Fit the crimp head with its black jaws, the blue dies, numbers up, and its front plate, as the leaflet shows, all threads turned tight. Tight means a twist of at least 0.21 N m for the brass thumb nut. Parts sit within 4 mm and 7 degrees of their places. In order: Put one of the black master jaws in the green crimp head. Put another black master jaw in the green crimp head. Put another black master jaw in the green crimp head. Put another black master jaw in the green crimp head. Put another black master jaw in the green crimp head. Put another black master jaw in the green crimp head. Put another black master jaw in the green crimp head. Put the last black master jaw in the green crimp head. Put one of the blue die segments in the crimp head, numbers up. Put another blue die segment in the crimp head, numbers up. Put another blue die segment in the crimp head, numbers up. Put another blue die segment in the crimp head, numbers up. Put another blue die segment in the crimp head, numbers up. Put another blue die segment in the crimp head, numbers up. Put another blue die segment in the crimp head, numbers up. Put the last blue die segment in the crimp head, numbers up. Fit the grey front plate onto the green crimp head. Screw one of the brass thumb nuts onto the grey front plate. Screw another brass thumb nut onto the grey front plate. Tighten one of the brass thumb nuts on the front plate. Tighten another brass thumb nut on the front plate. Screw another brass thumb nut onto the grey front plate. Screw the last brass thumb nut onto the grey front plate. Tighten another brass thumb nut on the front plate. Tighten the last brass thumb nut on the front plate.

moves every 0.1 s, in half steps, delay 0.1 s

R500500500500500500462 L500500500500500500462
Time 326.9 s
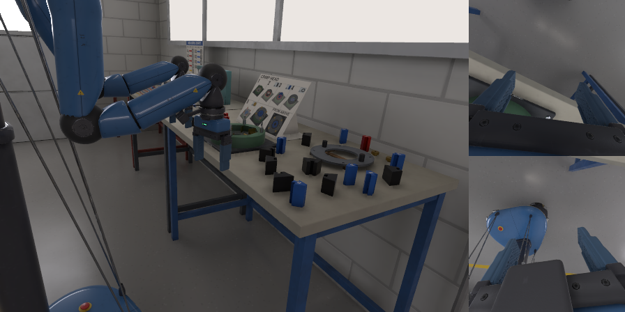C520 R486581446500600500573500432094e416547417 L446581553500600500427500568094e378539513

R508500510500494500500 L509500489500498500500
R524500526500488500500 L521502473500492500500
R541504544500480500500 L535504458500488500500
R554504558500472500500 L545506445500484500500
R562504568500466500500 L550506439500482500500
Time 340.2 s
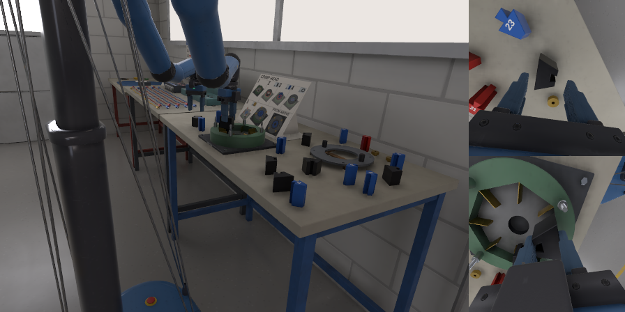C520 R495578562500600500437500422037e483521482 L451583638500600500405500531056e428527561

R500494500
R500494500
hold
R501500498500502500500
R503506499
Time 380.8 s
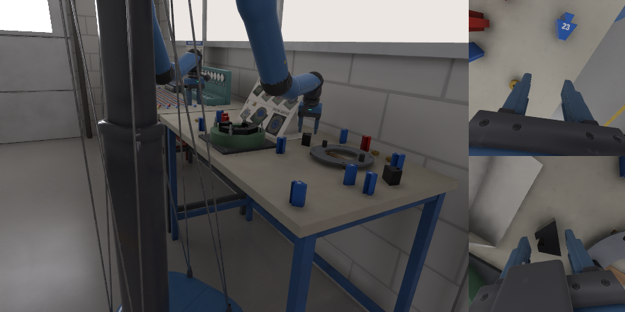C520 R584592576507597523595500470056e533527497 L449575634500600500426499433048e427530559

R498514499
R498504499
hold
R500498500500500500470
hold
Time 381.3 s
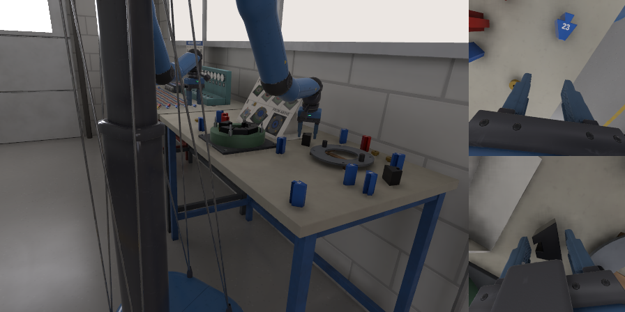C520 R583594576507597523595500470056e533527498 L449575634500600500426499433048e427530559

hold
hold
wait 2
R500498500
R500484500
R503470497
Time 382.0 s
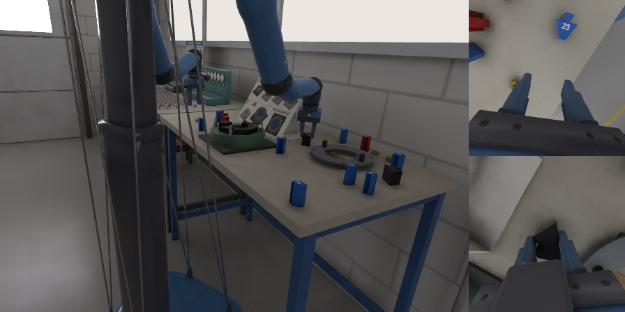C520 R583594576507597523595500470037e533527497 L449575634500600500426499433048e427530559

R516470487
R524484476
R517506480
R505522494
R500516500
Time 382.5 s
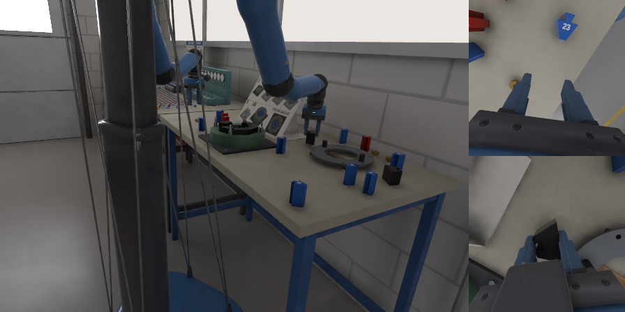C520 R587593572507597523595500470037e534527496 L450575634499600500426499433048e427530559

R499500502
hold
hold
R498494499
hold
hold
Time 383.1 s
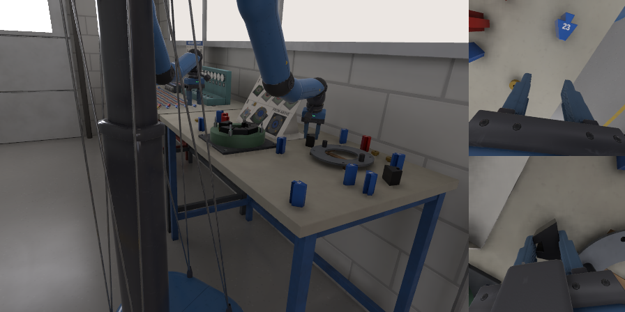C520 R587594572507597523595500470037e534527496 L450575634499600500426499433048e427530559

hold
R500498500500500500511
hold
hold
hold
hold
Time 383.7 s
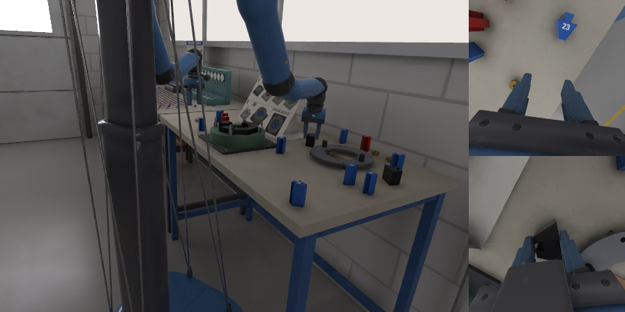C520 R587594573507597523595500470048e535527496 L449575634500600500426499433048e427530559

hold
hold
R498502499494500500500
R498502499486500504500
R500502497481500507500
R498502496478500507500
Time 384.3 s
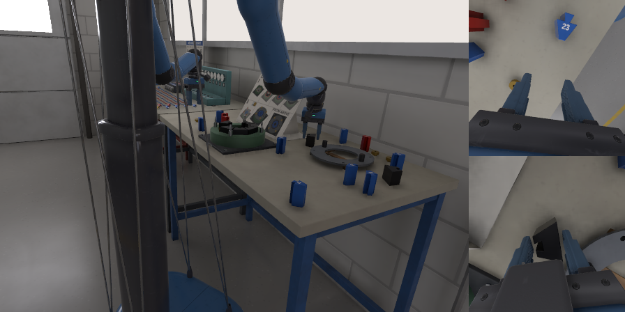C520 R587595572504599514595500470048e537524501 L449575634500600500426499433048e427530559

R498504496478500507500
R498506496481500507500
R498504499489500504500
hold
hold
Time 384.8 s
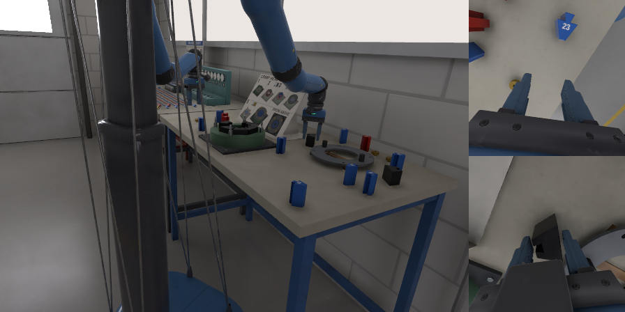C520 R587596572500600500595500470048e542516509 L449575634500600500426499433048e427530559

R500498497500500500478
hold
hold
hold
hold
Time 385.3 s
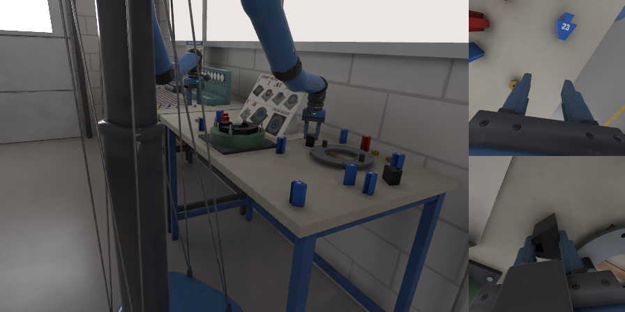C520 R587596571500600500595500470037e542516508 L449575634500600500426499433048e427530559

hold
R500498500
R500478500
R500450500
R500420503
R499402502
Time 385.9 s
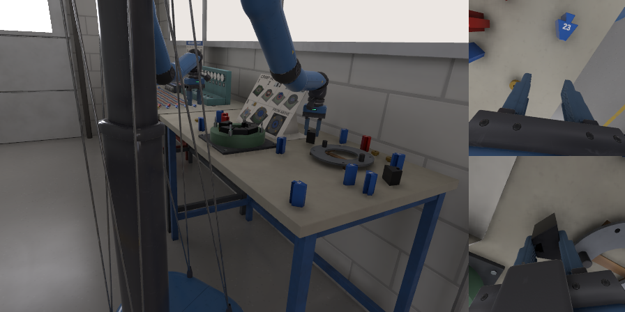C520 R587587571500600500595500469037e540518507 L450575635499600500426499433048e427530559

R483396504500488500500
R464398508500476500500
R441408513500462500500
R425420517500448500500
R405442521500434500500
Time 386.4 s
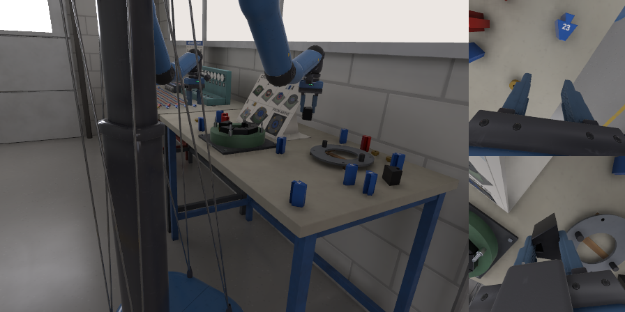C520 R575562574499600500600501497037e535521507 L450575634499600500426499433048e427530559

R391462525501426498500
R380484526501418498500
R373498528500412500500
R369510530500412500500
R370518528500412500500
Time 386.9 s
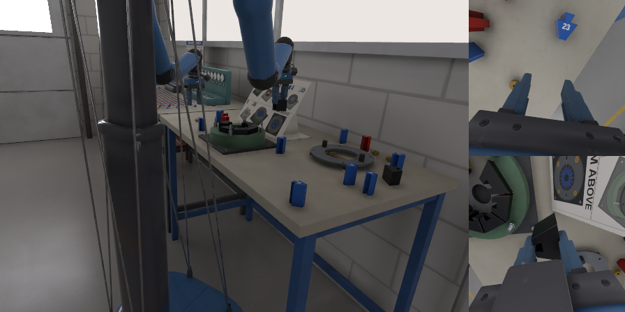C520 R542560581500600500572500569037e520525508 L449575634499600500426499433048e427530559

R374526526500414500500
R383530526500420500500
R397530522502430501500
R411528518502440501500
R429526515502452501500
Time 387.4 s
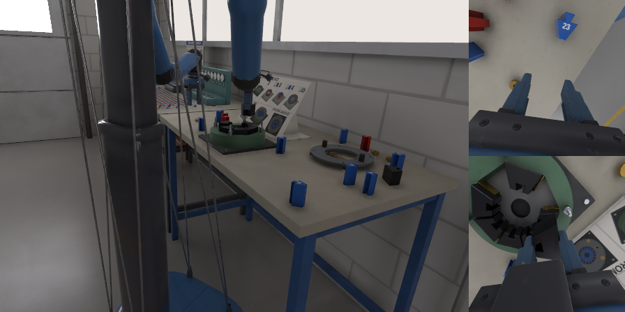C520 R511570588500600500508500600037e508525509 L449575634499600500426499433048e427530559

R447518512502464501500
R471508506500480500500
R492500501500492500500
R498496499
hold
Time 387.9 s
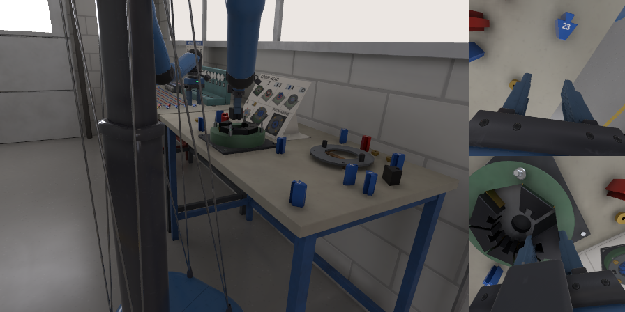C520 R504573589500600500489500599037e505524510 L449575634500600500426499433048e427530559

hold
R502496501500502500500
R503500503
R503510503501502498500
R502518501
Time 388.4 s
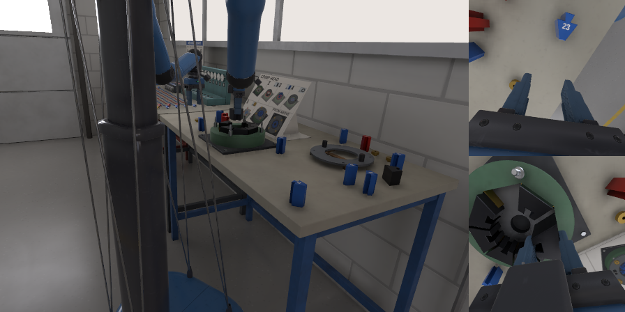C520 R505575590500600500491500600037e505524510 L449575634500600500426499433048e427530559

R500524497
R500524497
R498520499
R498514499
R498508499
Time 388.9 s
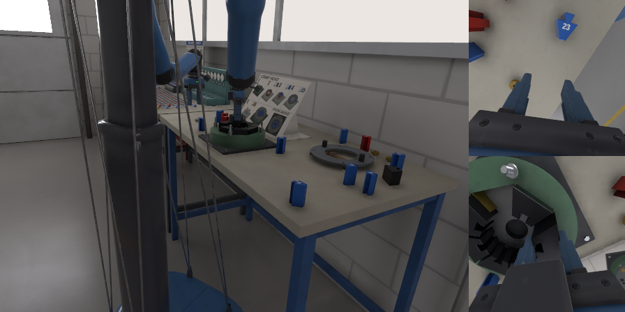C520 R505582590500600500491500600037e505525510 L449575634500600500426499433048e427530559

hold
hold
R501506498
R501520498
R500520497
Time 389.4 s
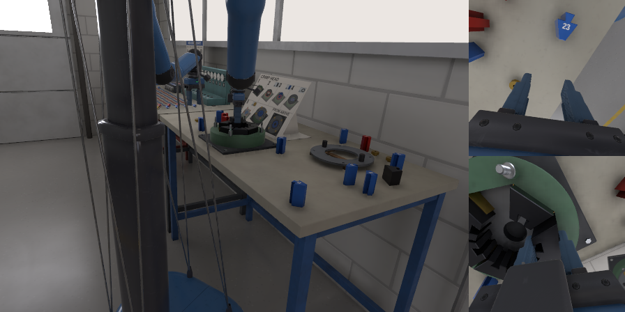C520 R505585590500600500491500600037e505525510 L449575634500600500426499433048e427530559

R498516499500500500511
R498508499
hold
hold
hold
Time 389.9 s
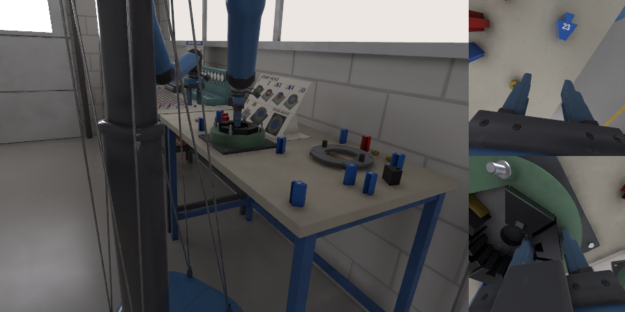C520 R504588590500600500491500600048e505524510 L449575634500600500426499433048e427530559

hold
R501498498
R501478498
R503458497500502500500
R517444483500508500500
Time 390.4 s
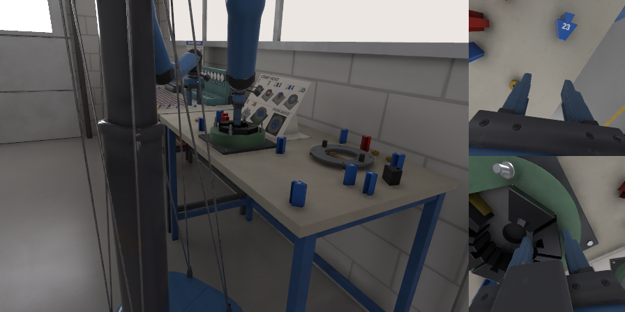C520 R505583590500600500491500600048e505525509 L449575634500600500426499433048e427530559

R536438468500514500508
R559444450500522500500
R576456433499528502500
R590466420499534502500
R598474413500538500500
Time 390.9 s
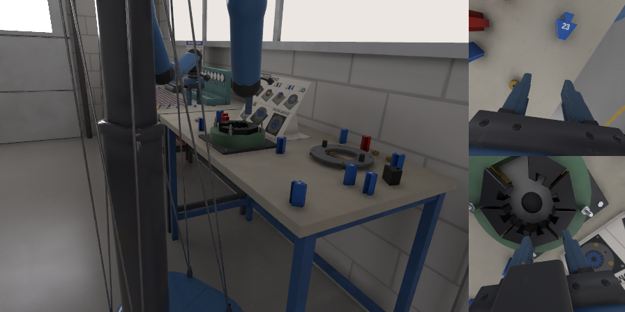C520 R522569575500600501514499599056e511531498 L449575634500600500426499433048e427530559

R601484410501540498500
R601492410504540498500
R602498409505540497500
R602502409503540497500
R604508410500540500500
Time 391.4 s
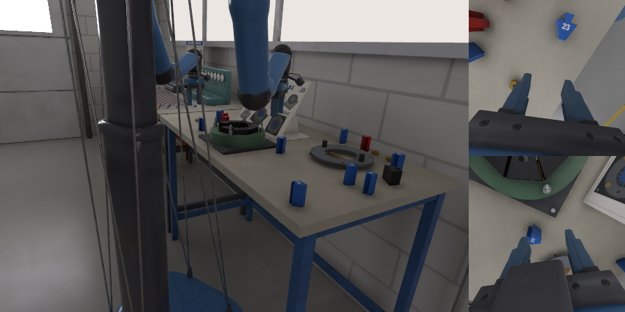C520 R550567550502600505550495587056e516537481 L449575634500600500426499433048e427530559

R604512410497540500500
R604516410494540500500
R603518412493540502500
R603520412495540503500
R604522410496540502500
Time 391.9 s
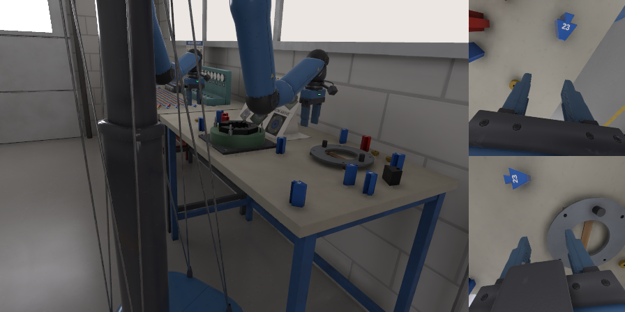C520 R578571526500600501578499562056e523538474 L449575634500600500426499433048e427530559

R602524409497540500500
R604524410498540499500
R604524410498540499500
R604524410498540499500
R602522409498540499500
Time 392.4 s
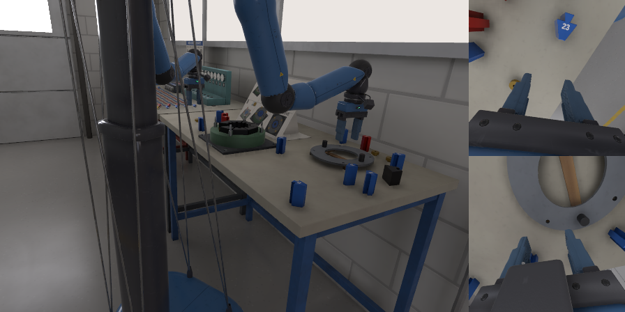C520 R607578502499600501596501529056e535535471 L449575634500600500426499433048e427530559

R601520410498540499500
R596518416498536499500
R585516426498532499500
R567514441498526499500
R547510458500518497500
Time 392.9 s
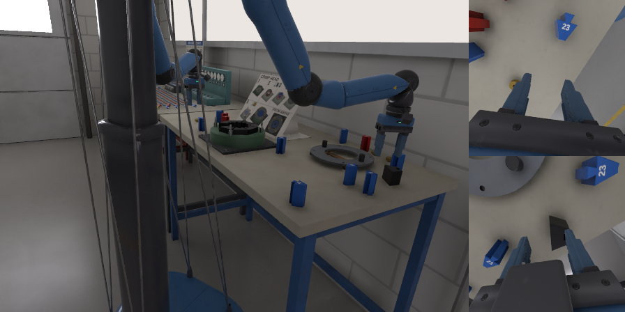C520 R631583481499600500600501497056e552527466 L450575634500600500426499433048e427530559

R522504477500510497500
hold
hold
hold
hold
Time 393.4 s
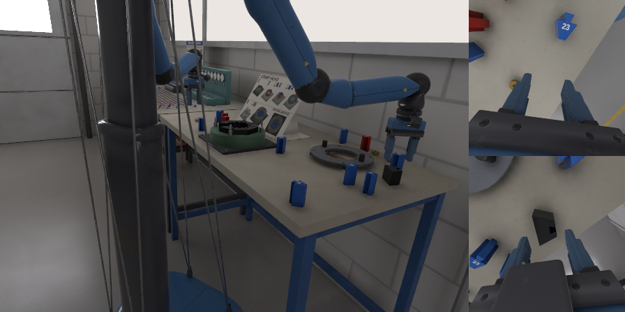C520 R633583478500600500600500493056e554526466 L449575634500600500426499433048e427530559

hold
R503500500
hold
R502500501
hold
hold
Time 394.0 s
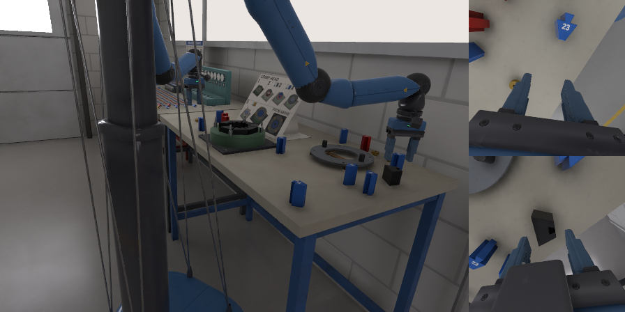C520 R634583478500600500600500493056e555526466 L449575634500600500426499433048e427530559

hold
R498524499
R497548500
R497554500500502500500
R497548500500502500470
R497530500
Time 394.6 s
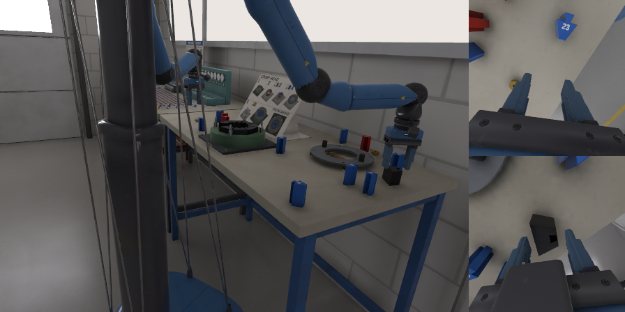C520 R633593478500600500600500492056e555526466 L449575634500600500426499433048e427530559

hold
hold
hold
hold
R500496500
R500476500
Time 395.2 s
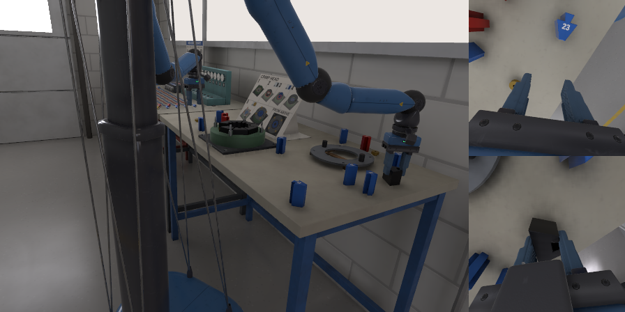C520 R633596478500600500600500492037e555526466 L449575634500600500426499433048e427530559

R497452500
R482434511
R462424525
R439426540500498500500
R422432551500496500500
